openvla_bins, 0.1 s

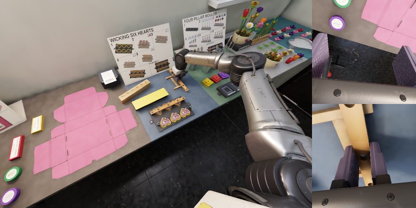R 157 -183 809, 0 53 85, 89 -39 24, 20. L -603 148 329, 0 53 85, 79 -52 32, 94. Camera 1401, 0 -53 -85

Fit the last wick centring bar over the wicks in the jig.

127 123 117 128 128 128 26 128 128 128 128 128 128 255
